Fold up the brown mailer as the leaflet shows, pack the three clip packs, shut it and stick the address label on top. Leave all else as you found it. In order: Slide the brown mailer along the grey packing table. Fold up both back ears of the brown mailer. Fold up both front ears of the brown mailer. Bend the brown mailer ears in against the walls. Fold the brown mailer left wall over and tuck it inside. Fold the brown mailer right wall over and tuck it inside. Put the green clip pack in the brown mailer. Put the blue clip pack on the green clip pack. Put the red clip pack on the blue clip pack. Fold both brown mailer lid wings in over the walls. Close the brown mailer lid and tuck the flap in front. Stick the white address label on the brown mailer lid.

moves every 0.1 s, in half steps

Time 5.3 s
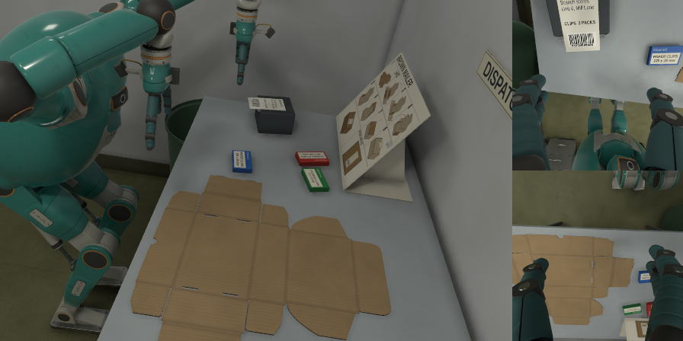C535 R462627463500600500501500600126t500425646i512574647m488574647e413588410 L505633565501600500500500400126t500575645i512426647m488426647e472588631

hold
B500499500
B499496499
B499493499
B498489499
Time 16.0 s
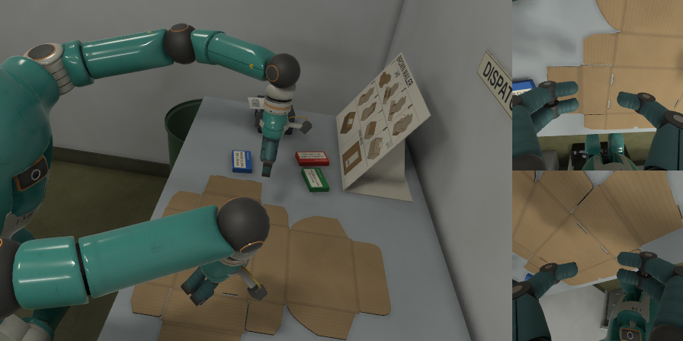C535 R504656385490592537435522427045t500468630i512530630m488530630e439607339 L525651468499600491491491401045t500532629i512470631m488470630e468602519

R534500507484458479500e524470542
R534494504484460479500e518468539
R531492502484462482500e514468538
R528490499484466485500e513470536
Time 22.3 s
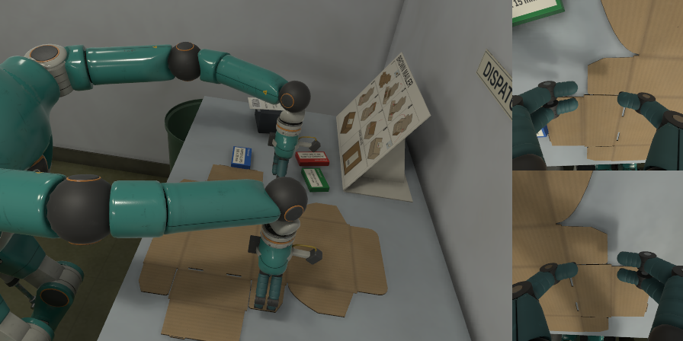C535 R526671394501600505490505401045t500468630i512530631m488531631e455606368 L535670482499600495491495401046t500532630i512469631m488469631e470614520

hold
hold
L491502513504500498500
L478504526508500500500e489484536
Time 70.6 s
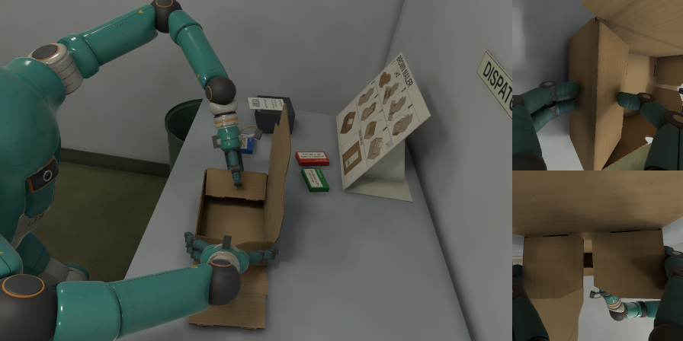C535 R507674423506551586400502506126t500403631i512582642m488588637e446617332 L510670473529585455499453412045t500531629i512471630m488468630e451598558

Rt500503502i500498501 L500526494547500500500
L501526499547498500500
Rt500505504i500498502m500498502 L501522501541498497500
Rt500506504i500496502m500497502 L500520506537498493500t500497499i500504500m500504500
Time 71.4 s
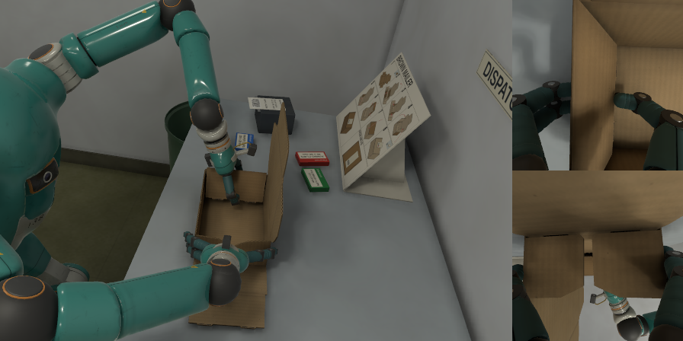C535 R506674423506551586400502506126t500404631i512582642m488589638e446618332 L511677474541591502500502400035t500526628i512474629m488474629e461588534

L502508507510500474500t500496500i500505500m500504500e504490481
Rt500502501i500499500 L500504506503500473500t500496500i500505500m500504500
Rt500502502i500499501 L500502506499500472500t500495499i500506499m500504499
Rt500505503i500496502m500497501 L500502506496502475500t500494499i500507498m500505499
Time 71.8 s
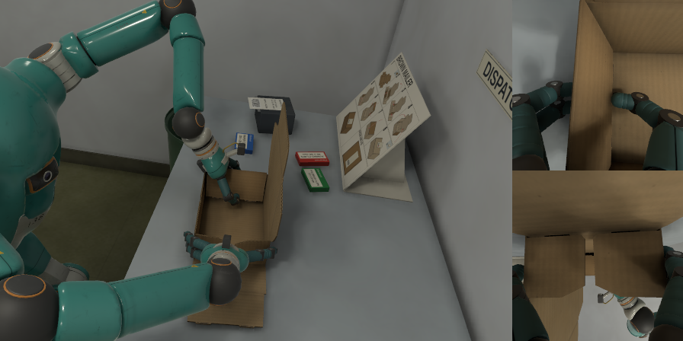C535 R506674424505551586400502505126t500405631i512582642m488588638e446618333 L511678475559581503500504400030t500524628i512477630m488477629e462587532

Rt500507505i500494503m500496503 L502500504495502476500t500494499i500507498m500505499
Rt500505504m500497502 L500500503495500482500t500493498i500508498m500506499
Rt500503503i500496502 L500500503498500487500t500492498m500506499
Rt500502501i500498501m500499500 L500502503t500492497i500508497m500506499
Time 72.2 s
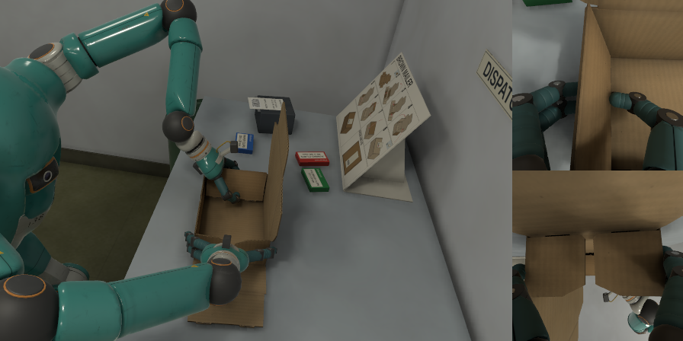C535 R506674424505551586400502505126t500405632i512580643m488587639e446618333 L511677476568574501500502400025t500522629i512479630m488480629e462590535

Rt500502501m500500499 L500504506499500499500t500491496i500509496m500507498
Rt500501500i500499500m500501499 L500504508496500499500t500491496i500510496m500508498
Lt500490496i500510496m500508498
Rm500500501 Lt500490495i500511495m500509497
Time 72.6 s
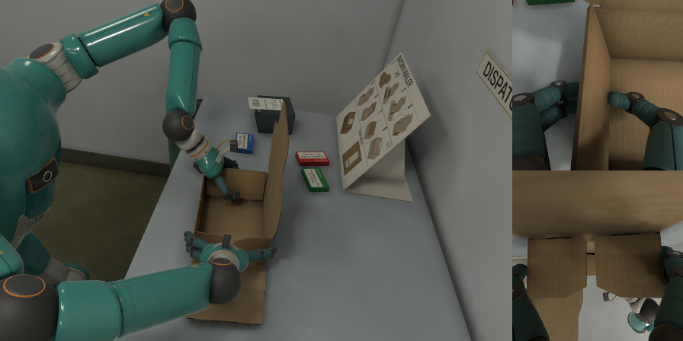C535 R506673424505551586400502505126t500406632i512581642m488587638e446618333 L511677477568574500500500400022t500520629i512481630m488481629e462590536

Rt500501501i500497502m500498502 L501504501t500490495i500511495m500509497
Rt500504503i500496502m500496502 Lt500489495i500512495m500510497
hold
Rt500502501i500498501m500499500 Lt500489494m500510496
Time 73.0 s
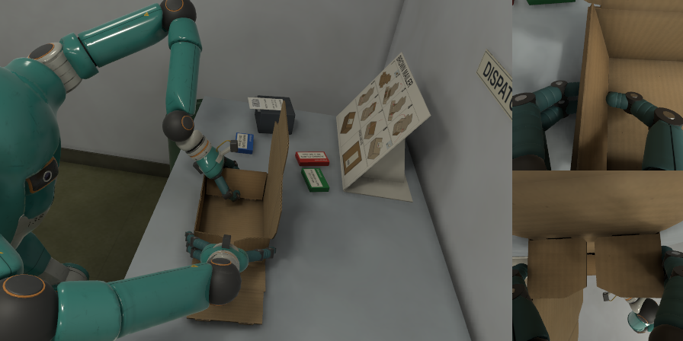C535 R506673423505551586400502505126t500407633i512581642m488585639e446618333 L511678477568574501501500400020t500518629i512481630m488481629e462590536

Rt500501501i500499501m500501500 Li500513494m500511496
Rt500499500m500502500
Ri500499501m500501500 Lt500489493m500511495
Rt500499499
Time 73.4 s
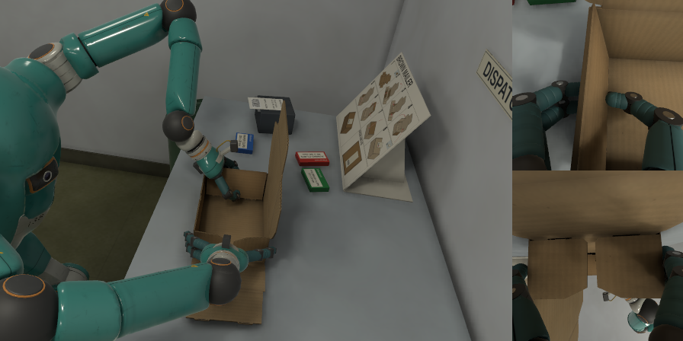C535 R506674424505551586400502505126t500406633i512583642m488587638e446618332 L511678477568574501501501400019t500518629i512482630m488482629e462590536

Lt500488493i500513493m500512495
Ri500499501 L500504500i500514493
Rt500503503i500508494m500503498 Lt500488493
Ri500509492m500504497
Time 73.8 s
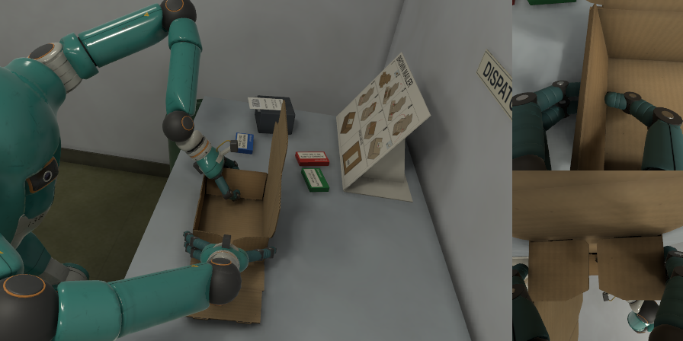C535 R506674424505551586400502505126t500406632i512585641m488588638e446618333 L511678477568574501501501400017t500517629i512483630m488483628e462590536

Ri500509492
Ri500504497
Ri500500501 Lt500486493i500515493m500513495
Rm500498501
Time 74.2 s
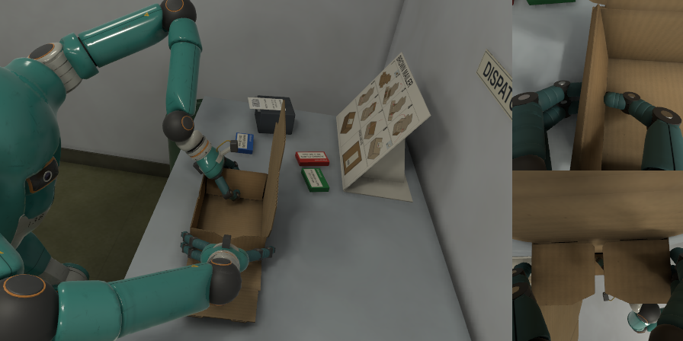C535 R506674424505551586400502505126t500409635i512592635m488593634e446618333 L511678477568574501501500400013t500515629i512485630m488484628e462591536

Lm500513495
Rm500497502 Lt500488492i500515492
Rm500496502
Rm500496503 L501504501
Rm500496503 L500506506
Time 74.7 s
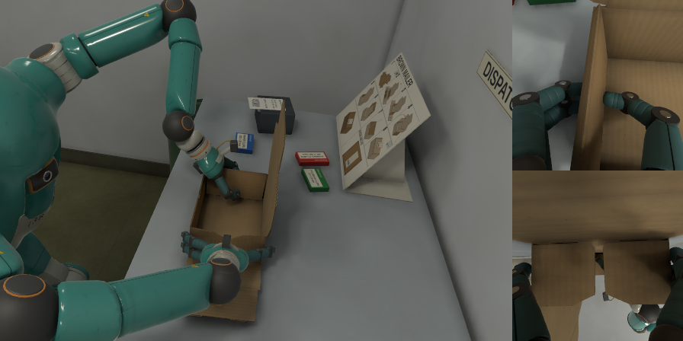C535 R506674424505551586400502505126t500409635i512591636m488592635e446618333 L511678477568574501501500400012t500514629i512485630m488485629e462591536

Rm500496503 L502506507
Rm500495503 L500508506
hold
hold
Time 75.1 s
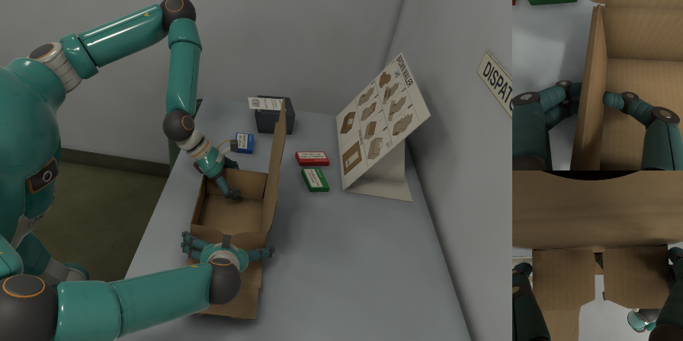C535 R506673423505551586400502505126t500409635i512590636m488591636e446618333 L511678478568574501501501400011t500514629i512486630m488486628e462591537

hold
Rm500496503
hold
L500510503
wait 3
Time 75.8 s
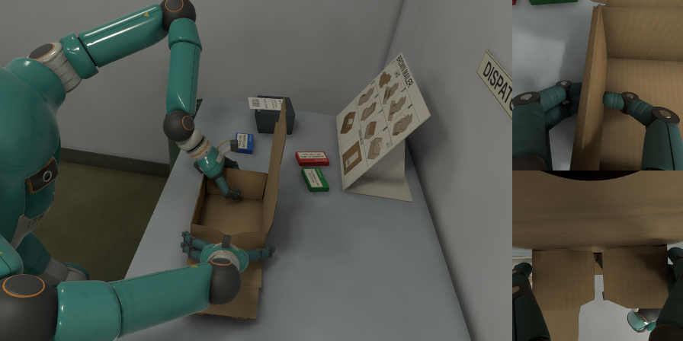C535 R506673423505551586400502505126t500409635i512590636m488590636e446618333 L511678478568574501501501400011t500514629i512486630m488486628e462591536

Rt500494494i500507495m500503498 L500506503
Rm500505497 L499506504
Ri500506496m500505496 L499504504
Rm500504497 L500502503
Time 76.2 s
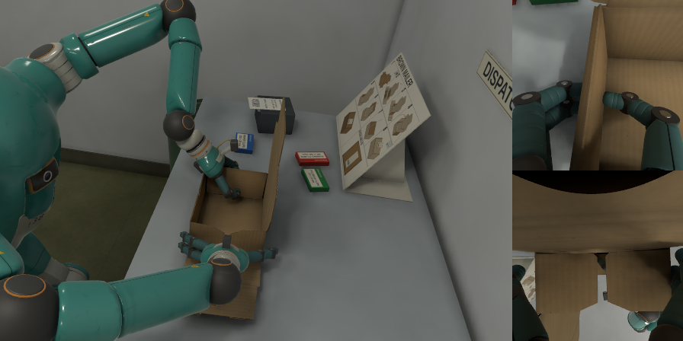C535 R506674424505551586400502505126t500403630i512597632m488595633e446618333 L511678478568574501501500400010t500514629i512487630m488487628e461591537

Rm500503498
Rm500503498
hold
hold
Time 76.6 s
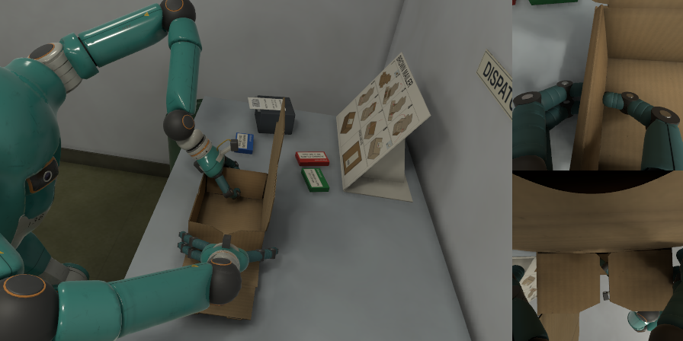C535 R506674424505551586400502505126t500403629i512597632m488597632e446618333 L511678478568574501500500400010t500514629i512487630m488487628e461591537

Rt500507506i500491506m500491506 L499502499507502498500e504492481
Rt500510509i500488508m500499500 L500502497515502498500
Rt500507506i500494504 L500502494515502498500
Rt500501500i500501500m500497502 L498502496513502498500t500486492i500515492m500512495
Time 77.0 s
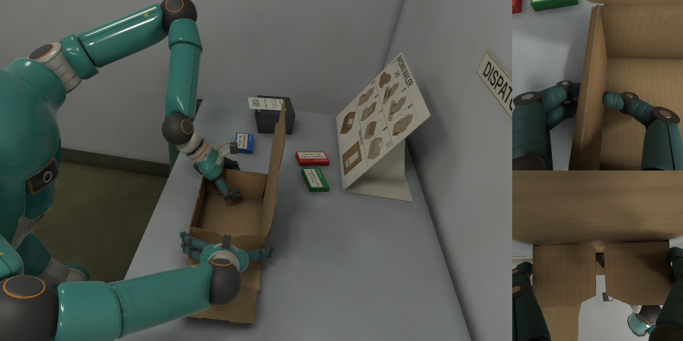C535 R506674423505551586400502505126t500411636i512590637m488595633e446618332 L511678478568573507500509400009t500514629i512487630m488488628e462589532

Rt500507502i500495503m500490506
Rt500516507i500486507m500483510
Rt500519508i500483508m500481510
Rt500524510i500478509m500476511 L500502497
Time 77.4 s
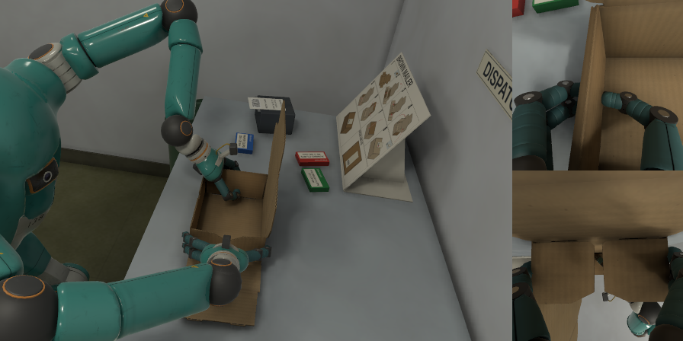C535 R506673423505551586400502504126t500416638i512587638m488590636e446618332 L511678478568573509500512401007t500512629i512488630m488489628e463589531

Ri500479508
hold
hold
R501508501t500523509i500481508m500480509 L500502497497502500500
R501514501 L500502497494502500500
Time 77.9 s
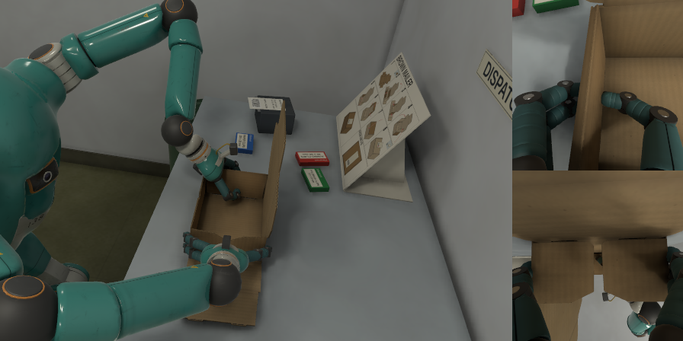C535 R506673423505551586400502505126t500415638i512586639m488588637e446618332 L511678478568573509500512401007t500512629i512488630m488489628e463589531

R502518504t500521508i500483507m500482508 L500500497492502500500
R502518504t500520508i500484507m500483508 L500500497489502500500
R501514501t500519508 L498500496487504499500
R501508501 L497502497486506498500m500513493
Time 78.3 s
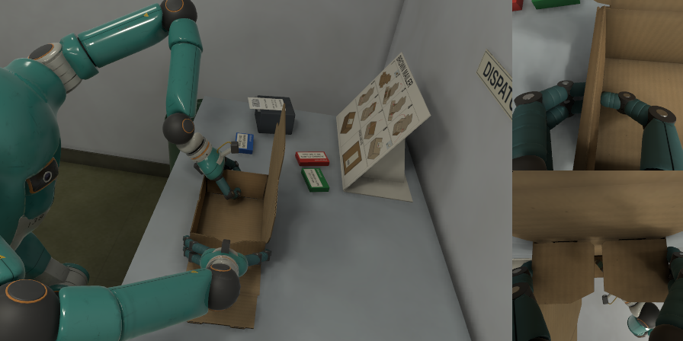C535 R506676423505551586400502505126t500415638i512586638m488588637e446620332 L512678478568573506503506400006t500510629i512488630m488487629e462589533

Rm500483508 L497502497487506499500t500490492i500515491
L499502499490506499500
Lt500490493m500515492
Rt500518507i500485506m500484507
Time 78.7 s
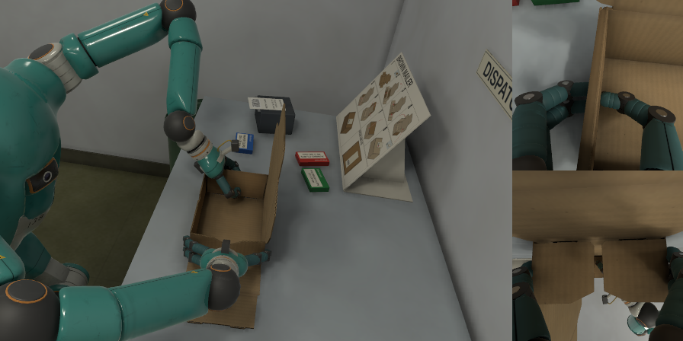C535 R506676423505551586400502505126t500415638i512587638m488588636e446620332 L512678478567574504503503400006t500510629i512488630m488487630e462590535

hold
Rt500520508i500483507m500483508
hold
R501504501t500515506i500486506m500486507 L501504499494510495500
Rt500512505i500488505m500489506 L503504500493512496500
R501504501499500501500t500509505i500490505m500490506 L503504500494512497500t500491493m500515491
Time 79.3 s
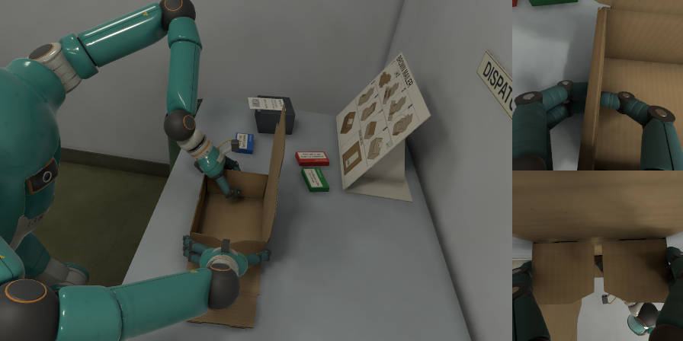C535 R506676423506551586400502505126t500415638i512587638m488589636e446619332 L512677478567574502501502400006t500510629i512488630m488487630e461590536

Rt500508504i500491504m500491505 L504504501
Ri500492504m500491505 L503504500494510495500
Rt500508504i500493504m500492505 L503504500
Rt500507504
hold
Rt500506503 L503506500
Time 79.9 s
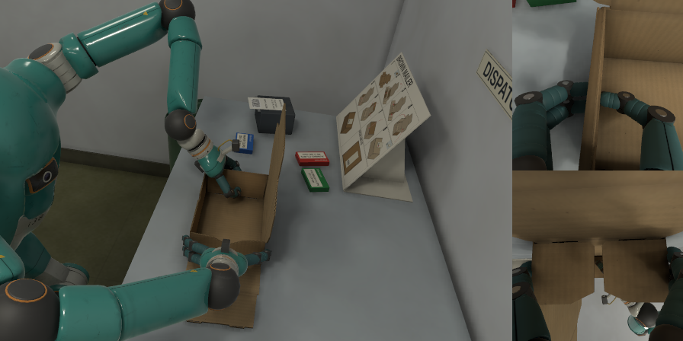C535 R506676423505551586400502505126t500414638i512587638m488590636e446619333 L512677478567575502500503400006t500510629i512488631m488487630e461590536

Rt500505503i500494503m500493504 L503512500491508495500
Rt500503502i500495502m500494503 L503518500
Rm500495503 L503522500491508495500t500491494
Rt500503502i500496502 L503526500t500489490i500514492m500513493
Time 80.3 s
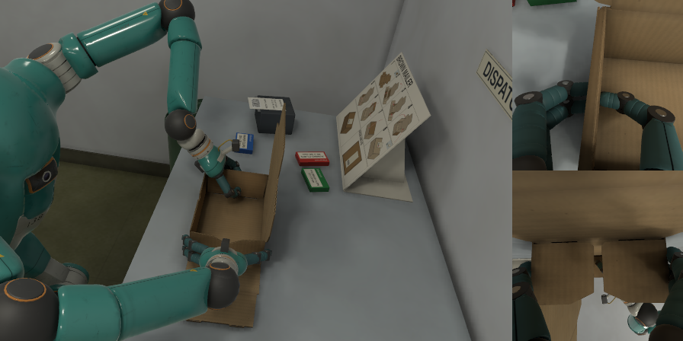C535 R506676423506551586400502505126t500413637i512587638m488590636e446619333 L512678478567575501500502400005t500509628i512487630m488487629e461590536

Ri500497502m500496503 Lm500513494
Lt500490491
hold
Rt500502501i500497502m500496503
Rt500500499i500498501m500497502 Lt500491492m500513494
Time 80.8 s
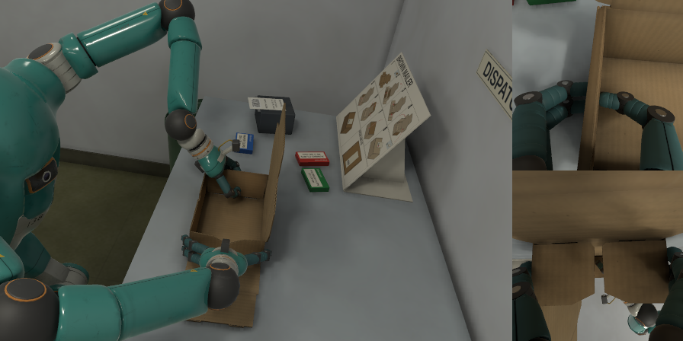C535 R506676423505551586400502505126t500413638i512588638m488591636e447619333 L512678478566575501500502400005t500509628i512487630m488486629e461590536

Rt500499500 L503526500t500492493i500513493m500512495
Rt500499500i500498501 L503528500t500493494i500512494m500511495
Rt500502501i500497501m500494503 Lt500494495i500511495m500510496
Rt500502501 L503530500t500495496
Rt500501500i500498501m500495503 Li500510495m500509497
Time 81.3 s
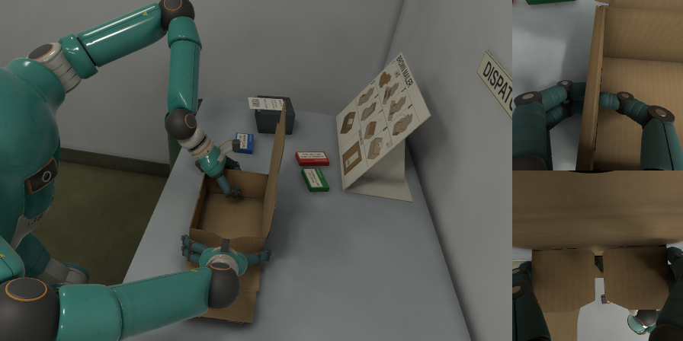C535 R506676424505551586400501505126t500413638i512588637m488590636e447619333 L512678478566575500499501400005t500508627i512487630m488487629e461591537

Ri500497501m500495503 Lt500496496
Rt500503502i500496503m500493504
Rt500505503i500494503m500492505
Rt500506504i500493504m500491505 L503530500t500496497
Rt500505502i500494503m500492504 Li500510496
Rt500502501i500496502m500494503 Lt500497497i500509496m500508497
Rt500501500i500498501m500496503 Lt500498498
Ri500497502m500495503 Lt500499499i500508497m500507498
Rt500502502i500496503m500494504 L503532500
